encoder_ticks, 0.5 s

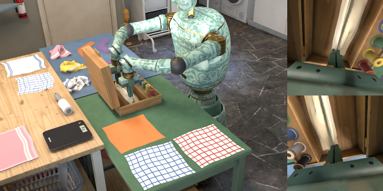R joints 99 18 -91 76 120 -105 1, 584 -80 880, 2 1 -100, 100 0 2, 2. L joints 100 19 -93 75 122 -104 -2, 585 97 877, -1 0 -100, -100 -1 1, 2. Torso joints 241. Base. Camera 1277 1754 1966, -36 -77 -52, -89 45 -5
3174,2252,1016,2910,3408,857,2059,2,3190,2267,986,2897,3442,865,2029,2,241,0,0,2048

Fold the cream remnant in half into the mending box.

3152,2211,1029,2804,3385,865,1990,1,3166,2224,999,2786,3422,869,1960,1,241,0,0,2048
